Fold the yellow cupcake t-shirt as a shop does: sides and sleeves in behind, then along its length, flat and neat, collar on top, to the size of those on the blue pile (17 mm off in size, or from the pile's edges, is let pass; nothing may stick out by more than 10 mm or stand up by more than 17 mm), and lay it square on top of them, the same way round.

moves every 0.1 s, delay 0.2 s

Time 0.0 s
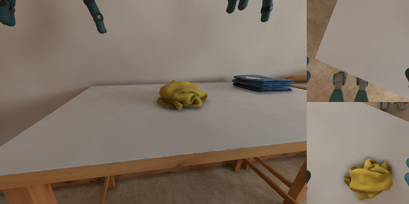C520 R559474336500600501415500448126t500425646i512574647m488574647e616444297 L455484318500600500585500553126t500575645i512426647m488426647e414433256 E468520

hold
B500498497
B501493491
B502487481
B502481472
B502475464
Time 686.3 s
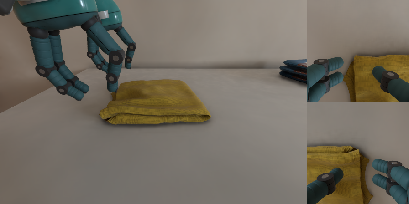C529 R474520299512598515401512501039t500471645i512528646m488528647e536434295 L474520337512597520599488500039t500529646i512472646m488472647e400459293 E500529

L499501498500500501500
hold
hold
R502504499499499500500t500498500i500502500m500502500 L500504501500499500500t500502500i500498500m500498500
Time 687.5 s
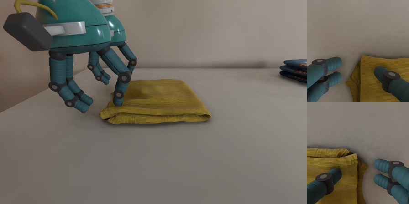C529 R475528300507599510400507495044t500469645i512530647m488530647e540440298 L473528336504597522600495505044t500531646i512470646m488471647e403461294 E500529

L500502500
hold
hold
R500501500 L500501500
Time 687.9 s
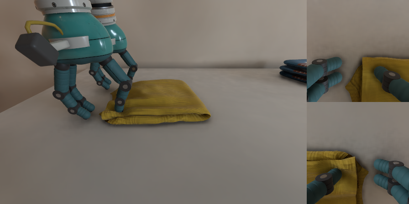C529 R475531300507599509400507495044t500469645i512530647m488530647e540443299 L473531336502597523600496505044t500531646i512470646m488471647e404463295 E500529

R500502500 L500502500
R500502500 L500503500
R500502500 L500503500
R500503500 L500504500
R500503500
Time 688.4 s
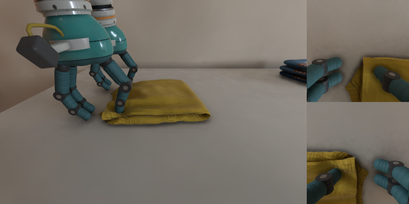C529 R475532300507599509400507495044t500469645i512530647m488530647e540443299 L473532336502597523600496505044t500531646i512470646m488471647e404463295 E500529

R500502500 L500503500
R500502500
hold
R500503500
hold
Lm500499500
Rt500500501
Lt500501500
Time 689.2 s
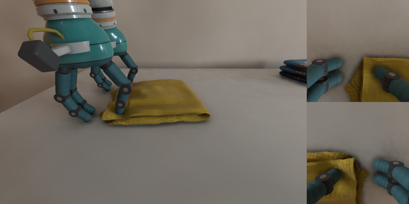C529 R475532300507599509400507495044t500469646i512530646m488530647e539444299 L473533336503597523600496505044t500531645i512470646m488470646e404464295 E500529

hold
Rt500501500i500499500m500499500 L500503500t500499500i500501500m500501500
R501503501t500506499i500496500m500496500 Lt500494499i500504499m500504499
R502502501t500510498i500493499m500492499 L501503500t500490498i500508499m500508499
R502502500t500516495i500488497m500488497 L502503500t500484495i500512497m500512497
R502502500t500515496i500489497m500489497 L502503500t500486496i500511498m500511498
R502502500t500512497i500490498m500490498 Lt500487497i500510498m500511498
R502502500t500508499i500493499m500493499 L501501501t500490497i500509498m500510498
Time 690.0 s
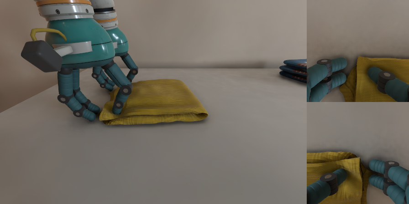C529 R476533300507599509400507495024t500480643i512521645m488521645e540443299 L474533336503597523600496505023t500519642i512479645m488479644e404464295 E500529

Ri500495500 L502502501t500493499i500507499m500507499
R502502501t500502501 Lt500497501i500504500m500504500
R502502501t500499502i500499501m500500501 L502502500t500501502i500500501m500501501
R502502501t500500501m500500501 L502503500t500502502
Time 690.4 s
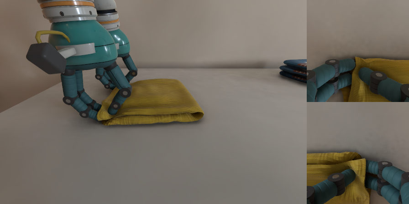C529 R477533300507599509400507495008t500489641i512514644m488513643e541444300 L475534336502597523600496505004t500509640i512489643m488486644e405464296 E500529

R502503501t500499501m500500501 L503504501t500503502i500498501m500501501
R503503501t500497502i500499500m500500501 Lt500504503i500497502m500500502
Rt500496502m500501501 L502504500t500505503i500497502m500499502
Rt500495503i500500501
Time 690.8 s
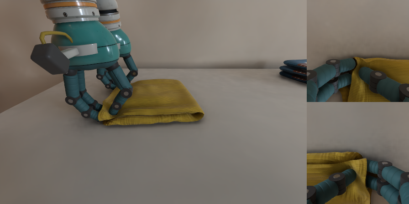C529 R477533300506599509400507495008t500489642i512515645m488513645e541444300 L476534336502597523600497505006t500510642i512488644m488486644e406464296 E500529

Rt500495503m500501501
Rt500494503i500501501 Lt500504502
Rm500501501 Lt500505502
hold
Li500499500m500499501
Rt500497502i500499500m500499500 Lt500503502i500500501m500500501
Rt500500501i500497499m500498499 L502504500t500499500i500503499m500503500
R502503501t500502500i500495499m500496499 Lt500497499i500505498m500505499
Rt500506498i500492497m500493497 L502503500t500493498i500508497m500508498
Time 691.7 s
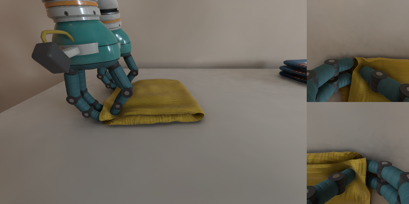C529 R477533300506599509400507495009t500488643i512515646m488514646e542444300 L476533336502597523600497505010t500512643i512485646m488485645e406464296 E500529

R502502500t500507497i500491497m500492497 Lt500493498i500507498m500508498
R502502500t500507498m500493498 L501503500t500493498i500506498m500508498
Ri500494498 L501503500t500494498i500504499
R501503500 L502503500i500504499m500508498
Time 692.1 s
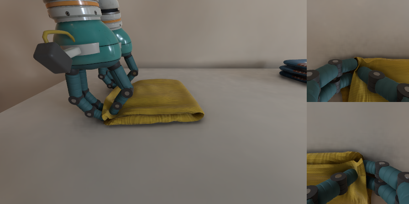C529 R478533300507599509400507495001t500492642i512510644m488510644e542443300 L476533336502597523600496505000t500507642i512492644m488489645e406464296 E500529

Rt500506498i500493498m500494498 Lt500495498
Lt500495498i500505499
L501504500t500494498
R501503500t500506498m500494498 Lm500508498
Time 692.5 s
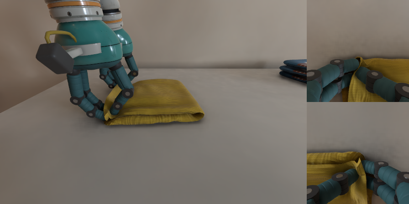C529 R478533300506599510400507495000t500493642i512510645m488509645e542443300 L477534336502597523600497505000t500506642i512494644m488490645e407464296 E500529

L501503500
Rt500507498m500493498 Li500505498
Ri500492497 Lt500493497m500509497
R501503500 Li500506498
Rt500507497m500493497
R501503500
L501503500
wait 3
R501500500 L501501500
R501497500 L501498500
R501495501 L501495500
R501492501m500493497 L501492500
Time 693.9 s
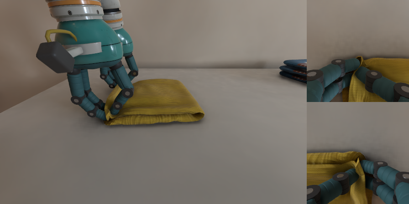C529 R478533300507599509400507495000t500493642i512509645m488508645e543443300 L477533336502597523600497505000t500505642i512494645m488491645e407464296 E500529

R501491500t500507497 L501491500t500497499i500503499m500505499
R501491500i500493498 L501490500t500500501i500500501m500502500
R501490500 L502490500i500501500
R502490500m500493498 L502491500t500499500
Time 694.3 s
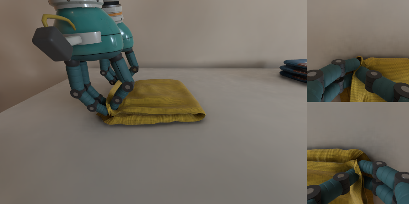C529 R479529300506599509400507495000t500494642i512508645m488507645e544441300 L477530336502597522600496505000t500505643i512494645m488492645e407463296 E500529

R502491500t500507497 L502492500t500498499i500502499m500503499
R502492500i500493497 L502492500
R502493500t500508497m500493497 L502492500
R502495500 L502494500
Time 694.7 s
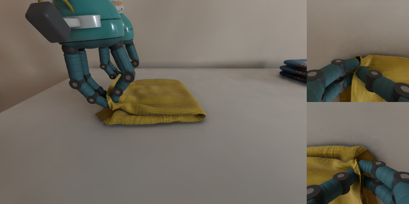C529 R480525300506599509400507495000t500494643i512507645m488507645e545439299 L478526336502597523600496505000t500506643i512494646m488492646e407461297 E500529

R501497500i500492497
Rt500508496
hold
Rt500509496m500492497
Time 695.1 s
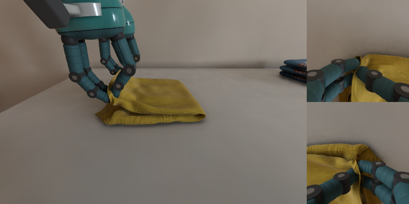C529 R480523300507599509400507495000t500494643i512507645m488507645e546438299 L479524336502597523600496505000t500506643i512494646m488492646e408460297 E500529

hold
R499503499500500497500 L499502499500500497500
R497506499499500493500 L498505499499500492500
R495508499499500489500 L497507498498500488500
R496509499499500487500 L497508498498500486500
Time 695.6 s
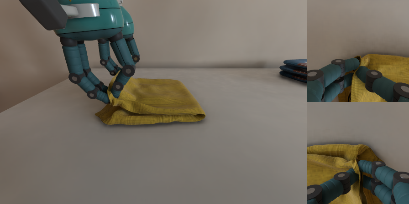C529 R480524300510599509401510495000t500494643i512507645m488506646e545438299 L478524336506597522600493505000t500506643i512494646m488492646e407460296 E500529

R497509499499500487500 L497509499499501485500
R497509500499500487500e470509492 L497509499499501484500
R498508500500500488500e472507491 L498508499499500486500
R498507500500500489500 L498507500500500489500
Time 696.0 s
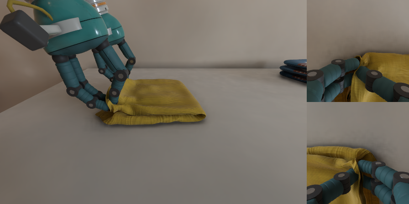C529 R479527300528596507404529495000t500494643i512507645m488506646e533442297 L478528335526594520596472505000t500506643i512494646m488492646e398465291 E500529

R499504500500500493500 L499505500500501493500
hold
R501500500
hold
